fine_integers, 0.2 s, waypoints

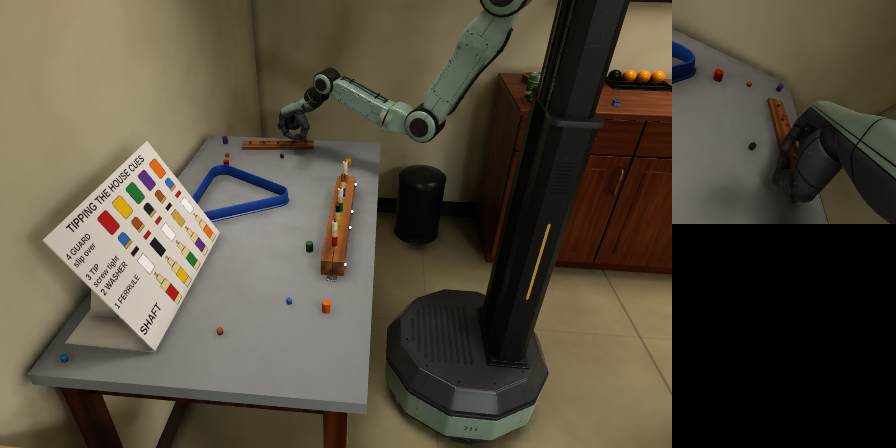R 667 -251 58, 4 -2 -100, 88 -48 4, 0, tips 22 42 129, 25 66 132, 8 54 78, -13 50 70. Base. Camera 346 1323 767, 9 -83 -55, -99 -11 1
66674,-25109,5818,26675,15839,317,0,2217,4162,12904,2491,6642,13165,798,5382,7786,-1341,5032,6962,0,0,0

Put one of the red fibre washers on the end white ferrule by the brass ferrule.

63935,-21337,6827,25460,17903,334,0,2284,4733,12645,2569,6121,12863,799,5385,7777,-1339,5035,6954,1,-1,1
